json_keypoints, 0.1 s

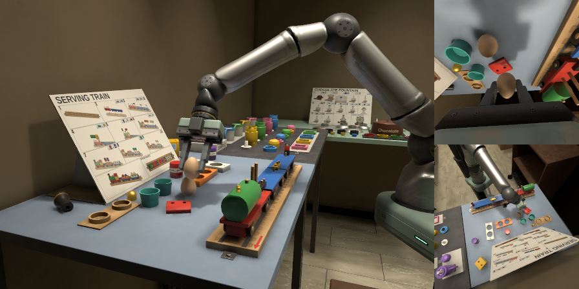R 670 -34 98, 28 50 -82, -88 48 -1, 40. Camera 742 759 318, -16 -97 -20, -99 16 1
{"arm": {"points": [636.0, -93.6, 196.1, 696.3, -48.4, 98.0, 643.9, -19.6, 97.3]}}

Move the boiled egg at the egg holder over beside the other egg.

{"arm": {"points": [600.7, -107.4, 180.6, 649.1, -50.5, 82.7, 595.8, -32.8, 82.6]}}
